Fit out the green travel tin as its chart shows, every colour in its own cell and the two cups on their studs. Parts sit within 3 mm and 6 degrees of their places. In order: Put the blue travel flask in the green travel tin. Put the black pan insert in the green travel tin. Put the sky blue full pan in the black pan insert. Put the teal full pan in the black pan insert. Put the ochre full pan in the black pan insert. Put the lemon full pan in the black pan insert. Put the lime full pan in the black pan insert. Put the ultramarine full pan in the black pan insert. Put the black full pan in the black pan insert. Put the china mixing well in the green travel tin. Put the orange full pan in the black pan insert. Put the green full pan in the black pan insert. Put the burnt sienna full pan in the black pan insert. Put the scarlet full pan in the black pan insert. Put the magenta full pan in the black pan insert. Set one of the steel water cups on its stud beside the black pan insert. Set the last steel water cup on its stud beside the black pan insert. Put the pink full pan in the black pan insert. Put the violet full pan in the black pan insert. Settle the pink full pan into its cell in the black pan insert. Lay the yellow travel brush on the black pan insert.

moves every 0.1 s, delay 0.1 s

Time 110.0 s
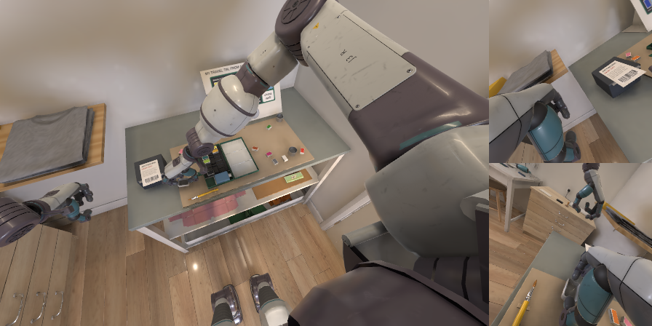C556 R430674337498600500402498479023t524528633i525588635m509553585e535540358 L358656301501600499539499408017t524468633i526416635m508446593e336559174

R515491502501520500500
R518494501501525500500
R520494502502530501500m500501498
R524497502503534501500
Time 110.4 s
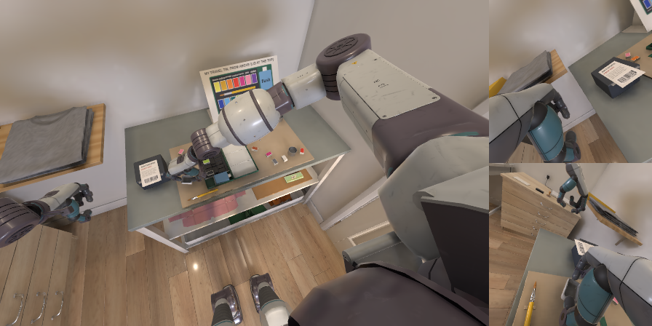C557 R436669338499600501400499508023t524528633i525589635m509553581e562562355 L358655301501600499539499408017t524468633i526416635m508446593e335559173

R526500502503536501500e533548478
R526500502504537501500m500502499e521539480
R525501501504537501500e512536482
R524503499503536500500e505535483
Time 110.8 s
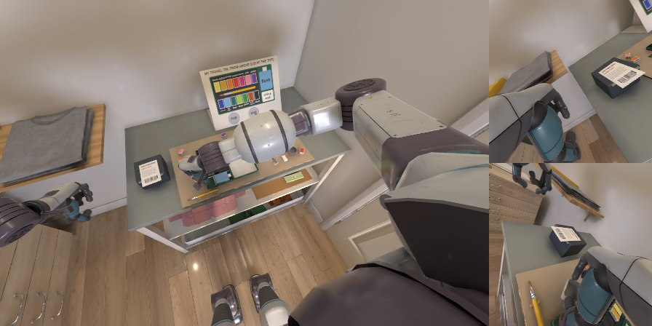C556 R446668340499600504417497555024t524528633i525589635m509555579e577582347 L358655301501600499539499408017t524468633i526416635m508446593e335559173

R522506499503533500500e498531486
R519507500503529500500e494526488
R513510499503520500500e493520491
R507511499502511499500
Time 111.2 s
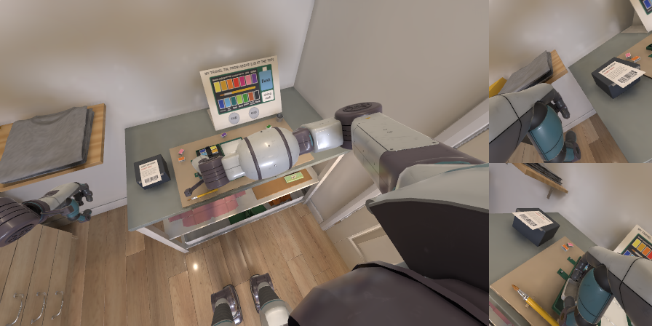C556 R457670341501600507452494587025t524528633i525589635m509556579e580594341 L358655301501600499539499408017t524468633i526416635m508446593e335559173

R502508498501505499500
hold
R499501499
hold
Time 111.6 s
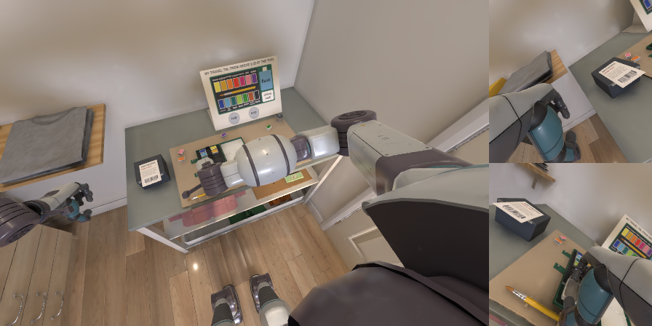C556 R459672341502600509462493592025t524528633i525589635m509556579e578598339 L358655301501600499539499408017t524468633i526416635m508446593e335559173

hold
hold
R500501500499499504500
R501503499497499507500
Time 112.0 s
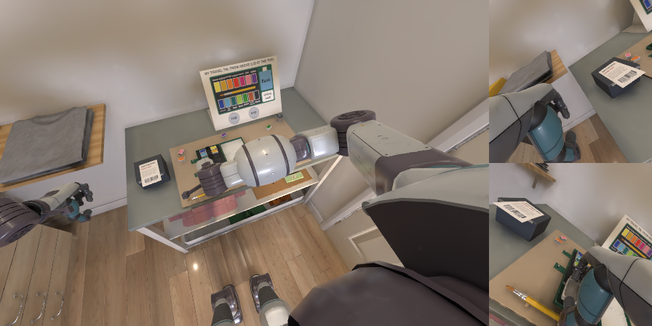C556 R458673340501600509461493592025t524528633i525589635m509556579e578598339 L358655301501600499539499408017t524468633i526416635m508446593e335559173

R502504499496499509500
R502504499496498509500
R502503500498499506500
R500503500
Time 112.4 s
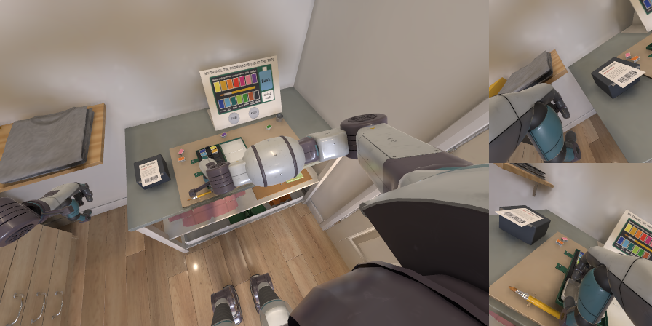C556 R458674340490599504460493591025t524528633i525589635m509556579e585599336 L358655301501600499539499408017t524468633i526416635m508446593e335559173

R499502498500500501500
R498502497
R499502498497500502500e501497501
R500504500495500502500
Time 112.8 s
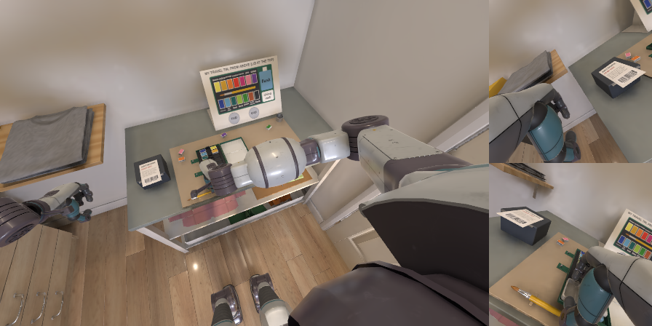C556 R458675339488599503460493592025t524528633i525589635m509556579e586600335 L358655301501600499539499408017t524468633i526416635m508446593e335559173

R501504502495500502500
R501505501496500502500
R501504501
hold
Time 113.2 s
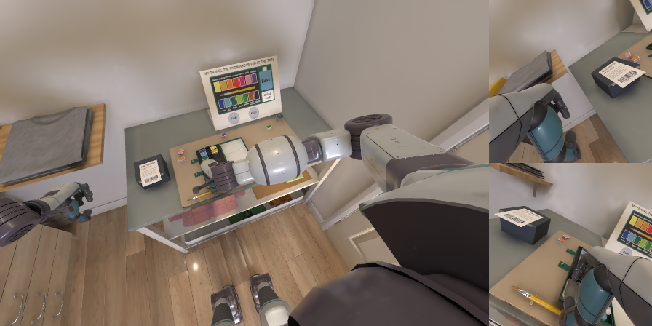C557 R458677339486599497461497592025t524528633i525589635m509556579e588598335 L358655301501600499539499408017t524468633i526416635m508446593e335559173

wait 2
Rt500504499i501496499
Rt500501500i500499500
Rt500499500i500501500
hold
Rt500498500i500502500
Rt500498500i500502500
Rt500497500i499503500m500500501
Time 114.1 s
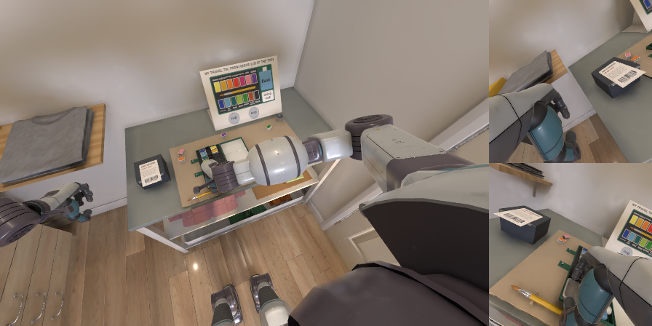C556 R458677339485599497461497592027t524526633i525590635m509556579e588599335 L358655301501600499539499408017t524468633i526416635m508446593e335559173

Rm500499506
Rm500499507
Ri500501500m500499506
R500497501
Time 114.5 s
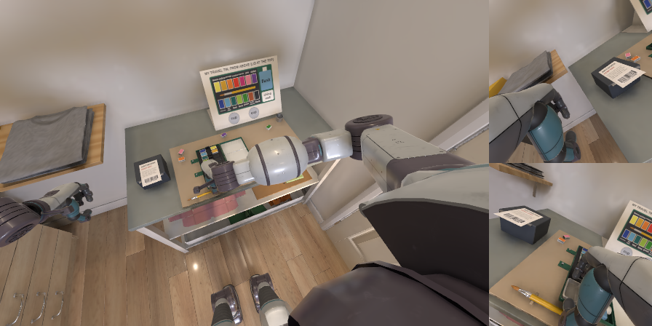C556 R458677339485599497461497592030t524524633i524592635m509555584e588599335 L358655301501600499539499408017t524468633i526416635m508446593e335559173

R499492501
R496488504500495500500m500500502
R489486508501488500500m500500504
R482487515502481500500m500500505e495476515
